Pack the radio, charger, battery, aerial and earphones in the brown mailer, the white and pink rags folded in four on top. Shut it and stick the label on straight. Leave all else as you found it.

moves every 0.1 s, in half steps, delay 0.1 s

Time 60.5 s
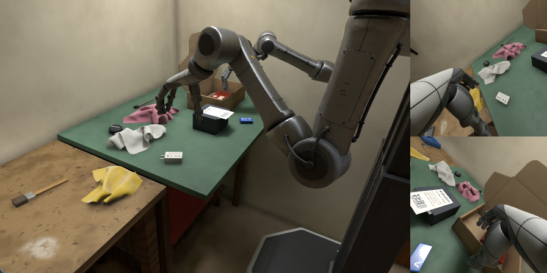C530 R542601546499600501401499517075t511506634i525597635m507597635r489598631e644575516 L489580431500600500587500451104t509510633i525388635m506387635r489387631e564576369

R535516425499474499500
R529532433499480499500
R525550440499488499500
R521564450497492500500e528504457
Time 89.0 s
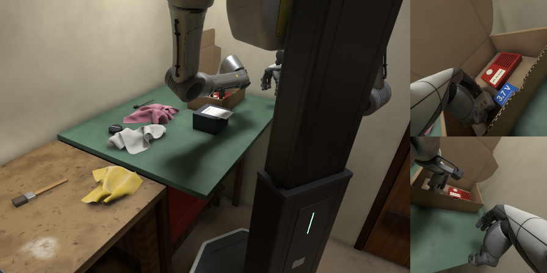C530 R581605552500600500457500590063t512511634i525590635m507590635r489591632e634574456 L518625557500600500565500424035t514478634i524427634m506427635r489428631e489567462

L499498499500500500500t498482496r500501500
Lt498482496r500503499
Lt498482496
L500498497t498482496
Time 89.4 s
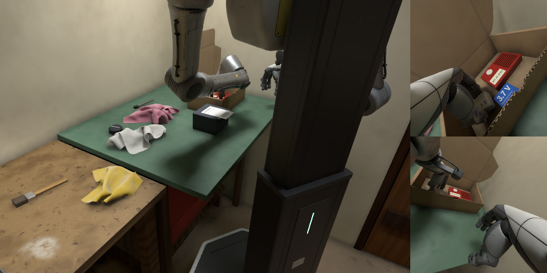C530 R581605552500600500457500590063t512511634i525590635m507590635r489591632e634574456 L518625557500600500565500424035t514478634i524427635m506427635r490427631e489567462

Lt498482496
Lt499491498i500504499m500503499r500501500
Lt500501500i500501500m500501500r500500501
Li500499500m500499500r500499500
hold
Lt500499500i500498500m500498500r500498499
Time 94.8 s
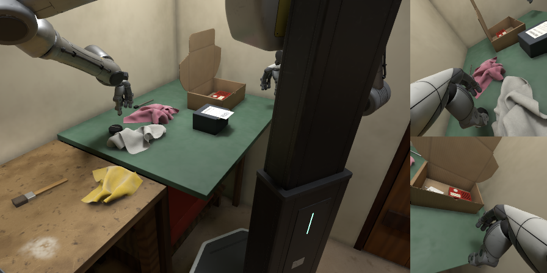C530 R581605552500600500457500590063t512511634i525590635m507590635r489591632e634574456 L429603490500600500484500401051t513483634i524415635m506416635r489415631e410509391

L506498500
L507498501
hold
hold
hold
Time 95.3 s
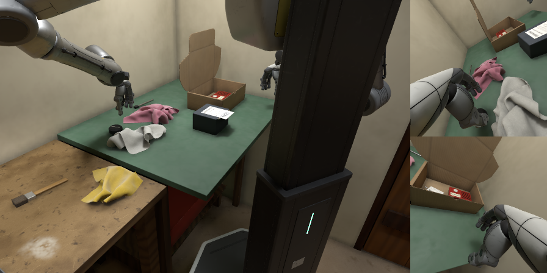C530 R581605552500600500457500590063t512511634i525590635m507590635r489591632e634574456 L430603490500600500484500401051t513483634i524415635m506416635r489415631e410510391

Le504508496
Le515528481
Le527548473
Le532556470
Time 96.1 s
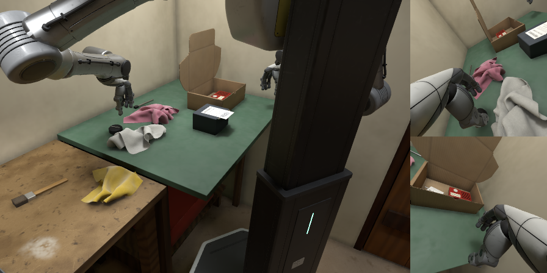C530 R581605552500600500457500590063t512511634i525590635m507590635r489591632e634574456 L430603490501600500483500401051t513483634i524415635m506416635r489415631e423530381

Le569586490
Le578590498
Le585590508
L503498500e589588521
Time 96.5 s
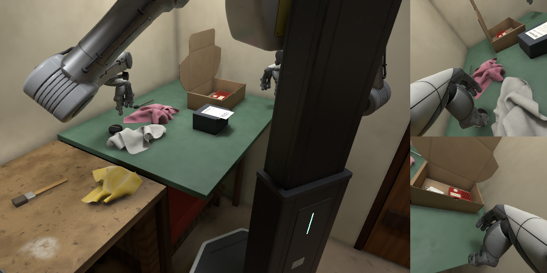C530 R581605552500600500457500590063t512511634i525590635m507590635r489591632e634574456 L430603490501600500483501401051t513483634i524415635m506416635r489415631e439549380

Le594586533
Le592578543
Le560548533
hold
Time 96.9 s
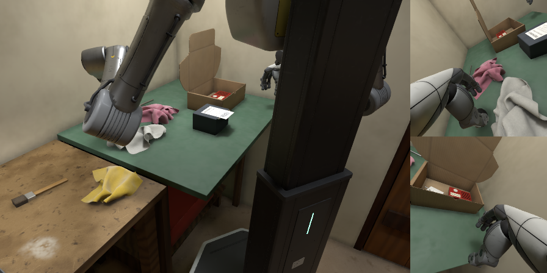C530 R581605552500600500457500590063t512511634i525590635m507590635r489591632e634574456 L430603490501600500484501401051t513483634i524415635m506416635r489415631e457564387

hold
hold
L501498499
L500500500500502500500t500503500i500498500m500497500r500497500
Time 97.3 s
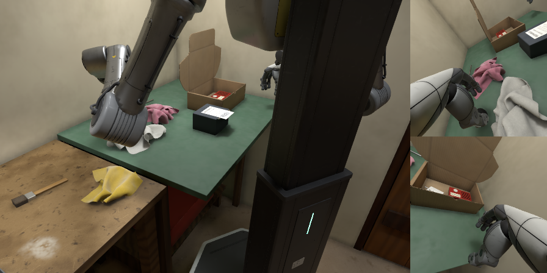C530 R581605552500600500457500590063t512511634i525590635m507590635r489591632e634574456 L430603490500600500484500401051t513483634i524415635m506416635r489415631e457564387

L496504501500504500500t499506500i500494500m500493500r500494500
L490508504500506500500t499509500i500491500m500490500r500491500
L484512507500510500500t498510500i500490500m500490500r500491500
L479518507500514500500t499507500
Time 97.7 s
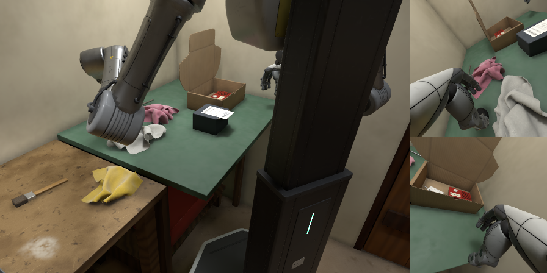C530 R581605552500600500457500590063t512511634i525590635m507590635r489591632e634574456 L428606491501600500478500402069t512491634i525406636m506406635r489406631e454563389

L475522509501516501500
L473524510501516501500
L473526510500518500500
L475526509500518500500
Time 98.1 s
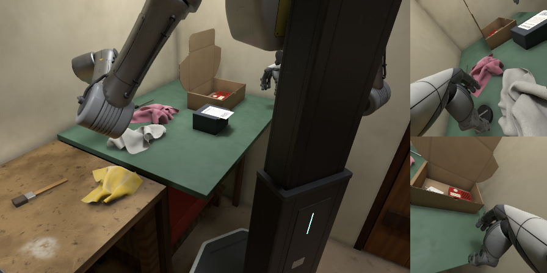C530 R581605552500600500457500590063t512511634i525590635m507590635r489591632e634574456 L422611494500600500466500406075t511495634i525403636m506403635r489403631e447560393

L479530507501514501500
L483534506501510501500
L490536501
L497536500
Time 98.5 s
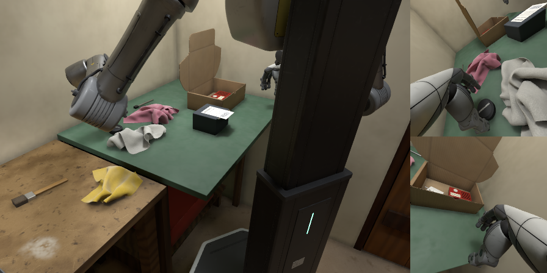C530 R581605552500600500457500590063t512511634i525590635m507590635r489591632e634574456 L417619495500600500458500409076t511495634i525403636m506403635r489403631e444559397

L501534499500500500500e511512514
L501528499
L503520500
L503512500
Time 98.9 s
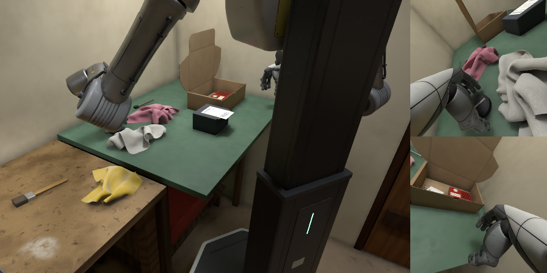C530 R581605552500600500457500590063t512511634i525590635m507590635r489591632e634574456 L417626495501600500458500409076t511495634i525403636m506403635r489403631e446561399

L501504499
hold
hold
hold
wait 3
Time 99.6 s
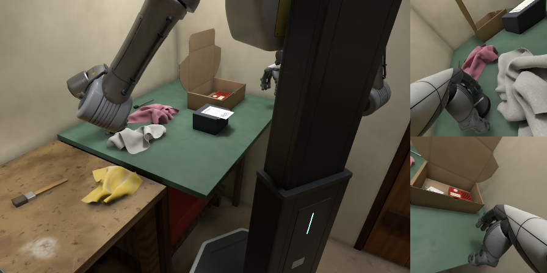C530 R581605552500600500457500590063t512511634i525590635m507590635r489591632e634574456 L417627495500600500458500409076t511495634i525403636m506403635r489403631e446561399

L500498500
hold
L501496499
hold
L501498499m500501501r500501500
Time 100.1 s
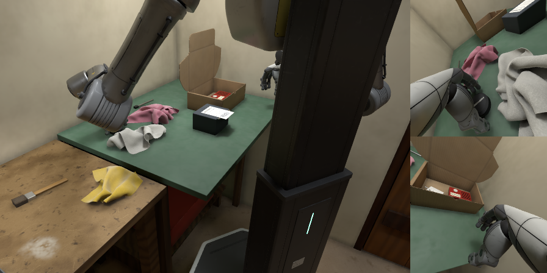C530 R581605552500600500457500590063t512511634i525590635m507590635r489591632e634574456 L417627495500600500458500409076t511495634i525403636m506403635r489403631e446561399

Lt501496500i500504500m500505500r500505500
hold
Li500504500m500505500r500505500
Lt501496500i500504500m500505500r500505500
Lt501496500i500504500m500505500r500505500
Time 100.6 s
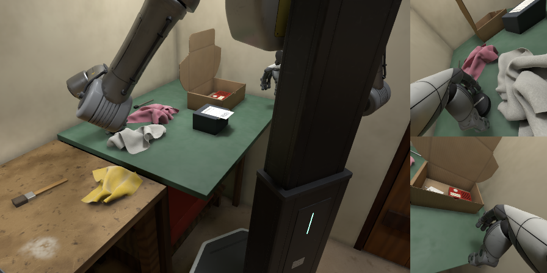C530 R581605552500600500457500590063t512511634i525590635m507590635r489591632e634574456 L417627495500600500458500409067t512491634i524407636m506409635r489409631e446561400

Li500504500m500505500r500505500
Lt501496500i500505500m500505500r500505500
Lt501496500i500505500m500505500r500505500
Lt501496500i500505500m501505500r500505500
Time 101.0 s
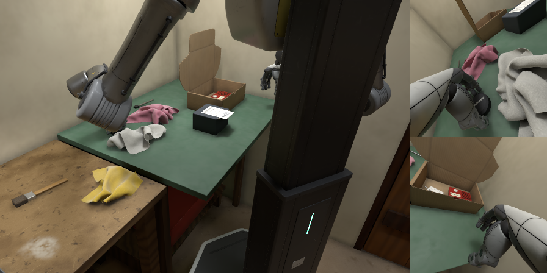C530 R581605552500600500457500590063t512511634i525590635m507590635r489591632e634574456 L417627495500600500458500409057t512487634i524413636m506415635r489415631e446561400

Lt501496500i500505500m501505500r500505500
Lt500501500i500505500m501500500r500505500
Li500505500m500499500r500505500
Li500505500r500505500
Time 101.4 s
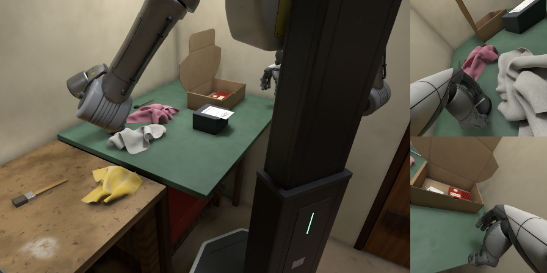C530 R581605552500600500457500590063t512511634i525590635m507590635r489591632e634574456 L417627495500600500458500409051t513485634i524419636m507417636r489421631e446561400

Li500505500r500505500
Lt500496500i500501500m500501500r500501500
Lt501490499i500503499m500503499
Lt501484498i500505498m500504499
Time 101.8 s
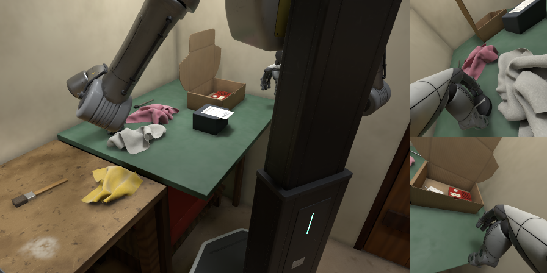C530 R581605552500600500457500590063t512511634i525590635m507590635r489591632e634574456 L417627495500600500458500409051t513486634i525422636m507417635r489426631e446561400

Lt501484498i499508498m500504499
Lt501485498i499510498m500505499
Lt501486498m500506499r500501500
Lt501486498
Lt501485498
Lt501485498
Lt501485498
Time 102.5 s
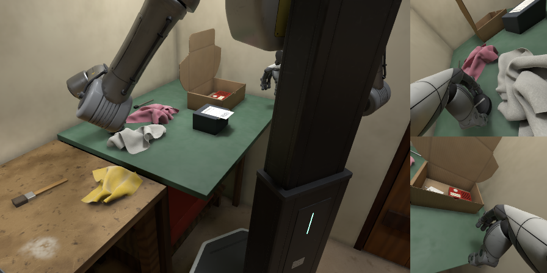C530 R581605552500600500457500590063t512511634i525590635m507590635r489591632e634574456 L417627495500600500458500409047t513483634i525421635m507418635r489425631e446561400

Lt501485498
Lt500485498
L503488497t500485498
L503474497t500485498
L506458497t500485498
L507442496t500485498
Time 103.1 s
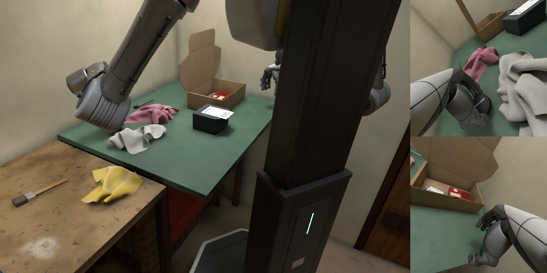C530 R581605552500600500457500590063t512511634i525590635m507590635r489591632e634574456 L417622495500600500458500409047t513483634i525422635m507418635r489425631e445560398

L507428496t500485498
L508420494t500485498
L523420497500500500500t500485498e493490487
L538428501t500485498
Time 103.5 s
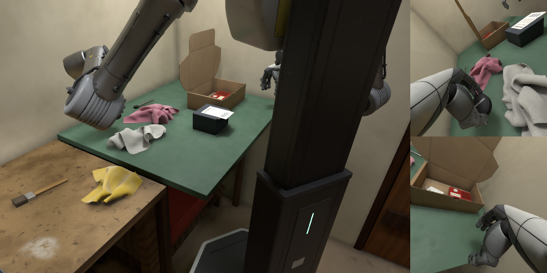C530 R581605552500600500457500590063t512511634i525590635m507590635r489591632e634574456 L420605494500600500458500409047t513483634i525422635m507418635r489426631e443557393

L558450507501500501500t500485498
L575474509501498504500t500485498
L585488511501498504500t500485498
L588494513503498503500t500485498
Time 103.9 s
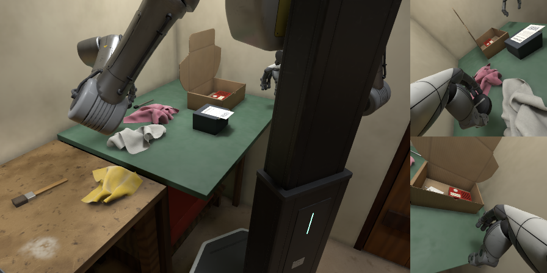C530 R581605552500600500457500590063t512511634i525590635m507590635r489591632e634574456 L435598496497600501460500409047t513483634i525422635m507418635r489426631e448560391

L588496513503498503500t500485498e550532507
L586498512503498503500t500485498e554532508
L586498512503498503500t500485498e552530509
L585496513503498503500t500485498m500505499e552528512
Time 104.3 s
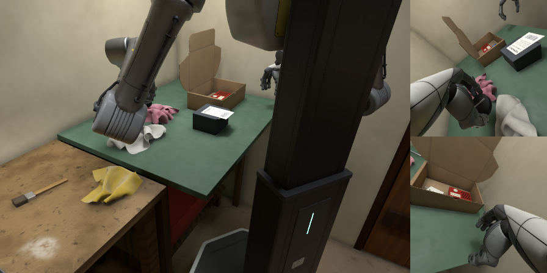C530 R581605552500600500457500590063t512511634i525590635m507590635r489591632e634574456 L453598499495600503461501408047t513483634i525422635m507418635r489426631e459567393

L585496513503500503500t500485498e555526515
L585498516501500504500t500485498
L581498526501498504500t500485498
L577498536503498503500t500485498
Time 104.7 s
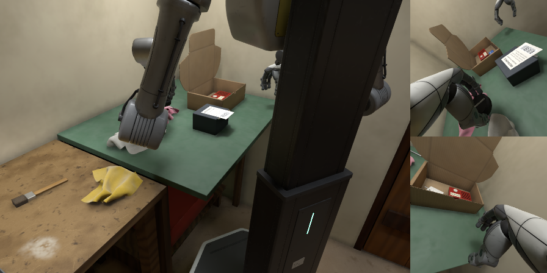C530 R581605552500600500457500590063t512511634i525590635m507590635r489591632e634574456 L471597504491600505462501407047t513483634i525422635m507418635r489426631e471572397

L568500548t500485498
L558500558t500485498
L550498566t500485498
L543498570t500485498
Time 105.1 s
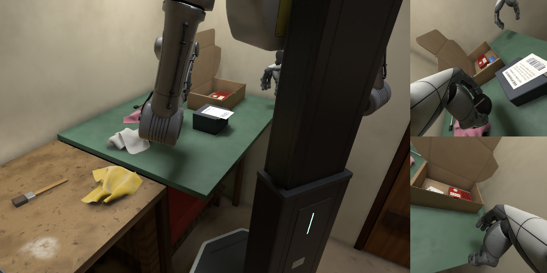C530 R581605552500600500457500590063t512511634i525590635m507590635r489591632e634574456 L485598517491599505463501407047t513483634i525422635m507418635r489426631e478576410

L539500572t500485498e492500574
L539500572t500485498e475492574
L537500573t500485498e474488575
L539498572t500485498e477486575
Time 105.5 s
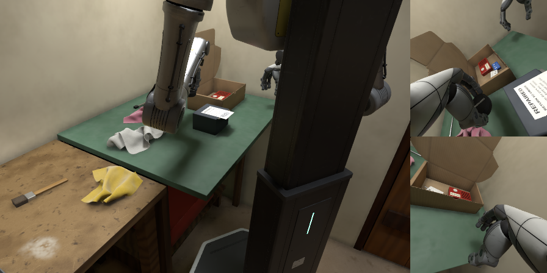C530 R581605552500600500457500590063t512511634i525590635m507590635r489591632e634574456 L493598533491599505463501407047t513483634i525422635m507418635r489426631e475575427

L539498572t500485498e478482577
L539500572t500485498e482480578
L537500573t500485498e478474579
L537500573t500485498e472466582
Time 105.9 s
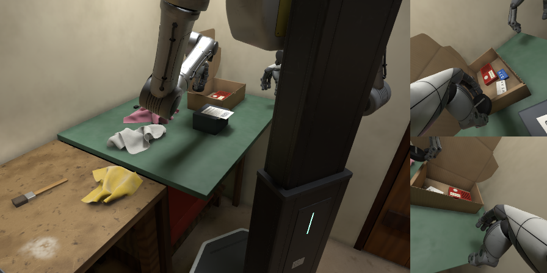C530 R581605552500600500457500590063t512511634i525590635m507590635r489591632e634574456 L502599550491599505463501407047t513483634i525422635m507418635r489426631e471571445

L533508569t500485498e471462578
L529522562t500485498e476464569
L517546539t500485498e479474544
L502568516t500485498e492492511
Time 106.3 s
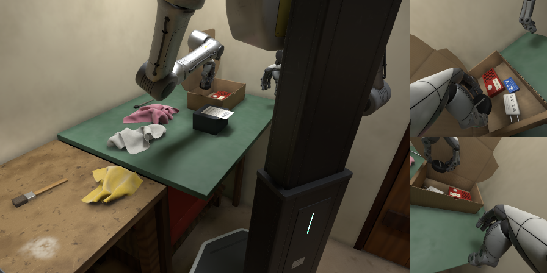C530 R581605552500600500457500590063t512511634i525590635m507590635r489591632e634574456 L508604563490599504463500407047t513483634i525422635m507418635r489426631e466563459

L493572501t500485498e507506493
L494566497t499485498e514508491
L496552496t499485498e513506493
L497538497t499485498e510506496
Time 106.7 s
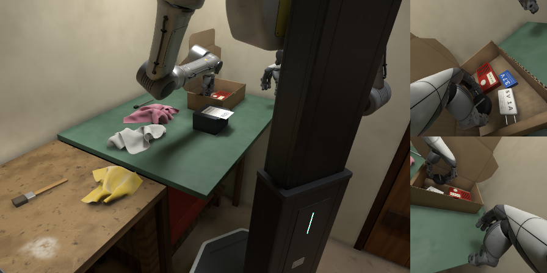C530 R581605552500600500457500590063t512511634i525590635m507590635r489591632e634573456 L507619564491599505463501407047t513483634i525422635m507418635r489426631e468564458

L497520497t499485498e504504499
L497506497t499485498
Lt499485498
Lt499485498
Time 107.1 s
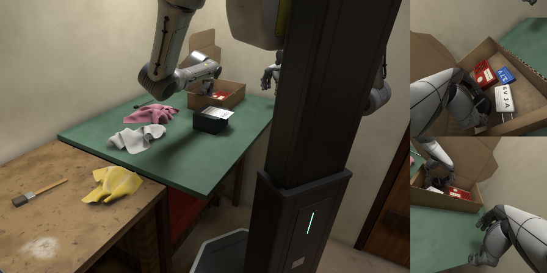C530 R581605552500600500457500590063t512511634i525590635m507590635r489591632e634574456 L507622564491599505463502407047t513483634i525422635m507418635r489426631e469565458

Lt499485498
Lt499485498
Lt499485498
L497498497t499485498
Lt499485498
Lt499485498
L500498497t499485498
Lt499485498
L500500497t499485498
L500502497t499485498
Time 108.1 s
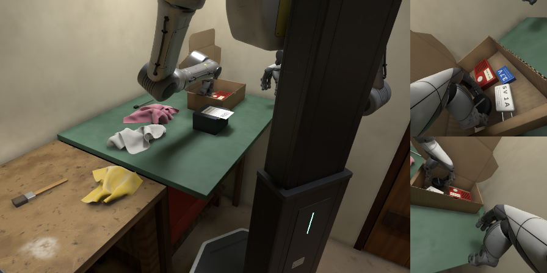C530 R581605552500600500457500590063t512511634i525590635m507590635r489591632e634574456 L507622564491599505463502407047t513483634i525422635m507418635r489426631e469565457

L500504497t499485498
L499506499499498501500t499485498
L499506499t499485498
L500506497t499485498
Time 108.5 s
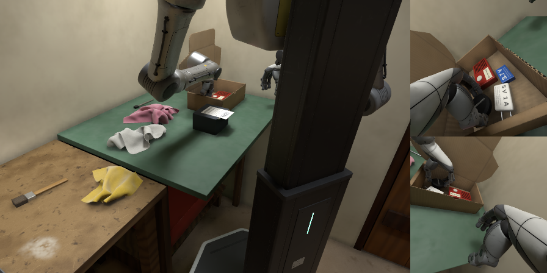C530 R581605552500600500457500590063t512511634i525590635m507590635r489591632e634574456 L507623564491599505463501407047t513483634i525422635m507418635r489426631e470565458

L500506497t499485498
L500506497t499485498
L501506499t499485498
L501506499t499485498
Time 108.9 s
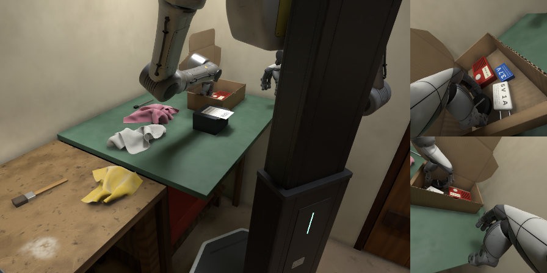C530 R581605552500600500457500590063t512511634i525590635m507590635r489591632e634574456 L507625564490599505463501407047t513483634i525422635m507418635r489426631e470565458

L499504499t499485498
Lt499485498i499509499
Lt499485498
L500498497t499485498
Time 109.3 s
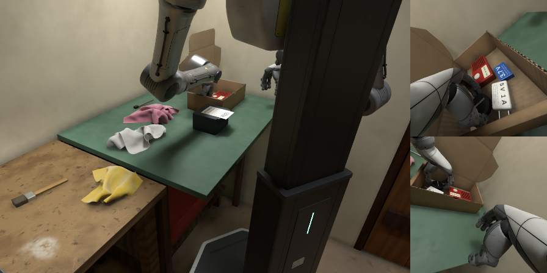C530 R581605552500600500457500590063t512511634i525590635m507590635r489591632e634574456 L507626564490599505463501407047t513483634i525422635m507418635r489426631e471565458

Lt499485498
Lt499491499i499506499m500503499
Lt500499500i500501500m500501500
Lt500501500i500499500m500499500r500499500
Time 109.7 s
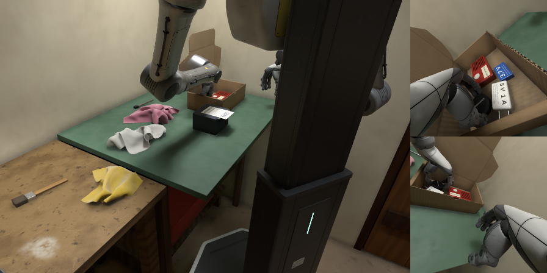C530 R581605552500600500457500590063t512511634i525590635m507590635r489591632e634574456 L507626564490599505463501407048t513484634i525421636m507418635r489426631e471565458

hold
Lt500501500i500499500m500499500r500498500
Li500499500m500498500r500498500
Lt499504500i500496500m500496500r500496500
hold
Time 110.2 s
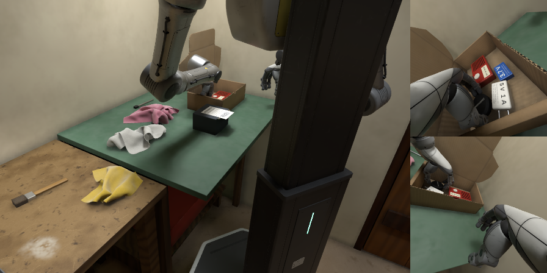C530 R581605552500600500457500590063t512511634i525590635m507590635r489591632e634574456 L507626564490599505463501407053t513486634i525419636m507416635r489423631e471565458

Lt500502500m500496500
Lt500499500r500499500
hold
Lm501500500
Lm500501500
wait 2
L500486497
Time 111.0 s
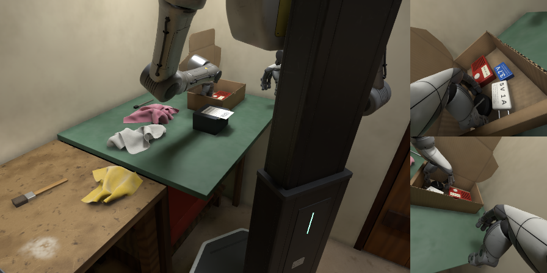C530 R581605552500600500457500590063t512511634i525590635m507590635r489591632e634574456 L507626564490599505463501407056t512487634i525416636m507413635r489420631e471565458

L501470499
L503452497t500499500i500498500r500497500
L503436497i500497500r500494500
L503422497t500498500r500493500
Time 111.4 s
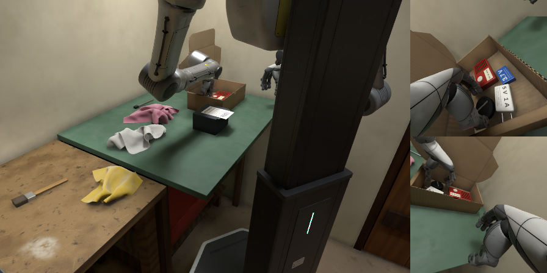C530 R581605552500600500457500590063t512511634i525590635m507590635r489591632e634574456 L507618564490599505463501407056t512487634i525415636m507413635r489419631e468564458

L503416494501500499500
L494422480501496499500
L484436462499492499500
L473464442497488497500
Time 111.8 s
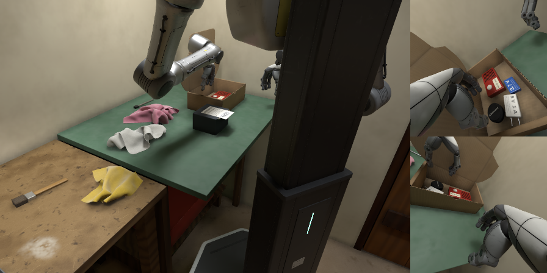C530 R581605552499600500457500590063t512511634i525590635m507590635r489591632e634574456 L507601561491599506465502406056t513485634i525413636m507413635r489413631e464564456

L467488431499486496500
L474498452499490499500
L491500480
hold
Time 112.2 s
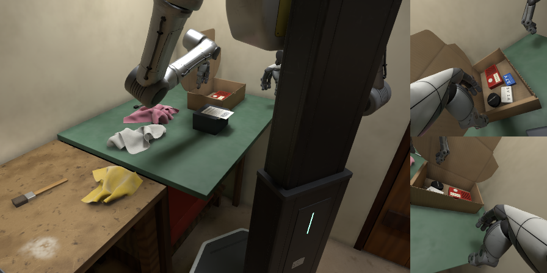C530 R581605552500600500457500590063t512511634i525590635m507590635r489591632e634574456 L502598551493600505473503404056t513485634i525413636m507413635r489413631e461566447

hold
hold
hold
L493498484500498500500t501496500i500504500m500504500r500503500
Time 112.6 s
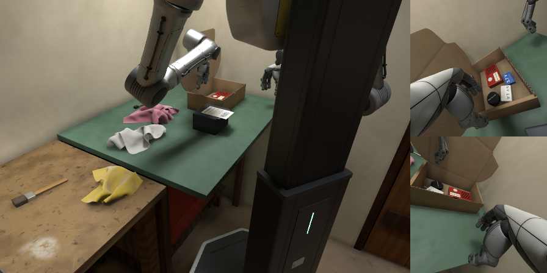C530 R581605552500600500457500590063t512511634i525590635m507590635r489591632e634574456 L502598551492600504473502404056t513485634i525413636m507413635r489413631e461566447

L486498472501494499500t501492500i500507500m500507500r500507500
L478498456500490497500t502490500i500510500m500510500r500510500e486506461
L471498444499488496500t502489500i500511500m500511500r500511500
L464498431497486497500t500498500i500503500m500501500r500506500
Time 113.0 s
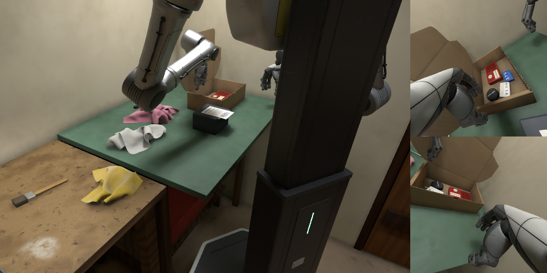C530 R581605552500600500457500590063t512511634i525590635m507590635r489591632e634574456 L498598544494600504478502402040t514477634i525421636m507422635r489421631e459568438

L461496423497484497500t500493499i499505499m500502499r500505500
L460498421499484496500t500501500i500503500m500502500r500501500
L458498420499484496500t501497500m500505500r500502500
L458498420497482497500t499500500i500501500m499500500
